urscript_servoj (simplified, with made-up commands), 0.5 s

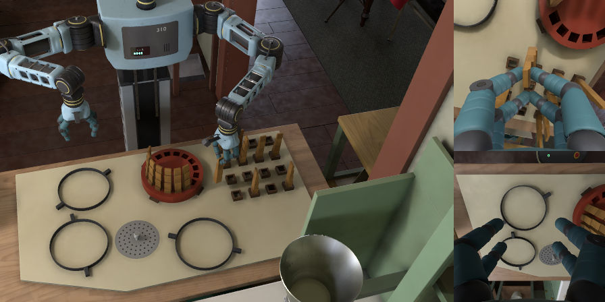R joints 101 75 -87 121 -80 100 138, 392 -291 1139, 0 0 -100, 0 100 0, 65, tips 19 -40 131, 19 41 131, -19 41 131, -19 -40 131. L joints 92 35 -93 83 -89 88 -117, 541 161 1061, 2 1 -100, -97 -25 -2, 1, tips 19 6 130, 19 -11 131, -19 -5 130, -19 5 130. Torso joints 794. Base. Camera 1637 -260 2455, -61 24 -76, 28 96 7
right: servoj([1.7604, 1.3010, -1.5141, 2.1185, -1.4013, 1.7481, 2.4045])
right: rq_move(108)
right: set_thumb([0.019, -0.040, 0.131])
right: set_index([0.019, 0.041, 0.131])
right: set_middle([-0.019, 0.041, 0.131])
right: set_ring([-0.019, -0.040, 0.131])
left: servoj([1.6039, 0.6062, -1.6167, 1.4507, -1.5570, 1.5391, -2.0430])
left: rq_move(252)
left: set_thumb([0.019, 0.006, 0.130])
left: set_index([0.019, -0.011, 0.131])
left: set_middle([-0.019, -0.005, 0.130])
left: set_ring([-0.019, 0.005, 0.130])
set_torso([0.794])
set_base([0.000, 0.000, 0.0000])

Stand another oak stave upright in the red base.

right: servoj([1.7613, 1.3008, -1.5134, 2.1178, -1.4007, 1.7486, 2.4043])
right: rq_move(109)
right: set_index([0.019, 0.040, 0.131])
right: set_middle([-0.019, 0.040, 0.131])
left: servoj([1.6032, 0.4442, -1.6099, 1.7331, -1.5692, 1.5435, -1.2763])
left: rq_move(255)
left: set_thumb([0.019, -0.022, 0.110])
left: set_index([0.019, 0.031, 0.097])
left: set_middle([-0.019, 0.033, 0.097])
left: set_ring([-0.019, -0.033, 0.097])
